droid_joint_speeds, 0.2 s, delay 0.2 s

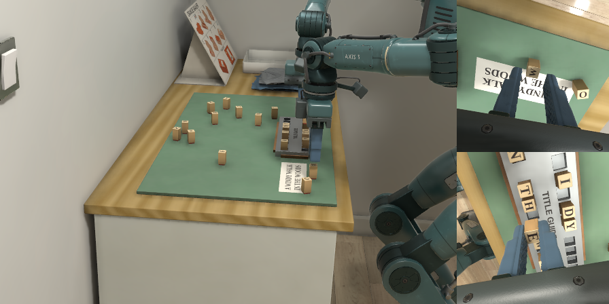R joints 97 2 -108 87 -81 73 -8, 415 65 79, -1 1 -100, 100 0 -1, 15. L joints 87 67 -98 116 84 -80 -127, 396 292 65, 0 0 -100, -5 100 0, 27. Torso joints 246. Base. Camera 434 1583 562, 10 -93 -36, -99 -12 2

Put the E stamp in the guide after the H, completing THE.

[-0.12, -0.04, -0.09, -0.04, -0.10, -0.10, 0.02, 0.90, -0.01, 0.00, 0.00, -0.01, -0.01, 0.01, 0.00, 0.76, 0.000, 0.000, 0.000, 0.00]
